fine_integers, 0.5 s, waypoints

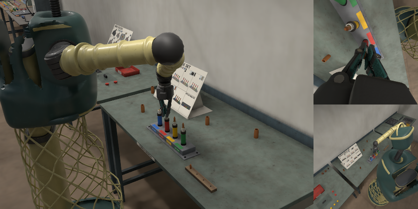R 532 -115 157, 0 0 -100, -91 42 0, 8. Base. Camera 252 -1682 957, 13 89 -43, 98 -17 -5
53152,-11526,15726,-16887,26490,69,836,0,0,0

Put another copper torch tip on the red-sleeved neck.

52887,-11391,15608,-11711,29155,-49,12,-3,-1,-1
